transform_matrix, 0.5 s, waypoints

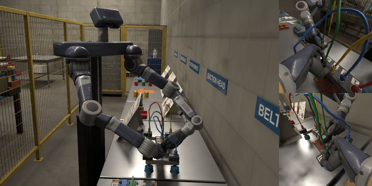R 427 -19 956, -65 21 -73, 25 97 6, 3, tips 21 34 105, 19 59 107, 7 45 62, -10 43 56, -22 42 51. L 427 97 970, -69 -16 -71, -18 98 -5, 4, tips 22 -33 106, 18 -58 107, 7 -45 62, -10 -44 56, -22 -42 51. Base. Camera 1161 -911 1569, -66 72 -23, 74 68 2
right matrix: -0.721 0.248 -0.647 0.427 0.139 0.967 0.215 -0.019 0.679 0.064 -0.732 0.956; gripper: 0.003; thumb: 0.021 0.034 0.105; index: 0.019 0.059 0.107; middle: 0.007 0.045 0.062; ring: -0.010 0.043 0.056; little: -0.022 0.042 0.051
left matrix: -0.703 -0.181 -0.688 0.427 -0.095 0.982 -0.161 0.097 0.705 -0.048 -0.708 0.970; gripper: 0.004; thumb: 0.022 -0.033 0.106; index: 0.018 -0.058 0.107; middle: 0.007 -0.045 0.062; ring: -0.010 -0.044 0.056; little: -0.022 -0.042 0.051
base: 0.000 0.000 0.000

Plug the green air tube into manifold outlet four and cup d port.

right matrix: -0.721 0.248 -0.647 0.427 0.146 0.967 0.208 -0.020 0.678 0.056 -0.733 0.950; gripper: 0.000; thumb: 0.020 0.053 0.095; index: 0.022 0.042 0.096; little: -0.021 0.041 0.052
left matrix: -0.700 -0.181 -0.691 0.425 -0.102 0.983 -0.153 0.098 0.707 -0.037 -0.706 0.965; gripper: 0.000; thumb: 0.021 -0.053 0.094; index: 0.023 -0.040 0.095; little: -0.021 -0.042 0.051
